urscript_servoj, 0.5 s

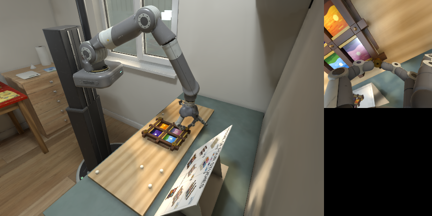R joints 10 58 5 93 -18 34 -42, 631 -56 65, 0 0 -100, 83 56 0, 17, tips 0 -22 158, 30 122 159, 0 18 161, -30 124 157. Torso joints 884. Base. Camera 622 -885 729, -15 83 -54, 98 19 1
servoj([0.1680, 1.0043, 0.0916, 1.6315, -0.3070, 0.5929, -0.7305])
rq_move(227)
set_thumb([0.000, -0.022, 0.158])
set_index([0.030, 0.122, 0.159])
set_middle([0.000, 0.018, 0.161])
set_ring([-0.030, 0.124, 0.157])
set_torso([0.884])
set_base([0.000, 0.000, 0.0000])

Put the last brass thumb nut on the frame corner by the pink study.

servoj([-0.0021, 1.0107, -0.1372, 1.6327, 0.0898, 0.5932, 0.0795])
rq_move(251)
set_thumb([0.000, -0.005, 0.148])
set_index([0.030, 0.126, 0.155])
set_middle([0.000, -0.007, 0.146])
set_ring([-0.030, 0.126, 0.156])
set_base([0.000, 0.000, -0.0002])
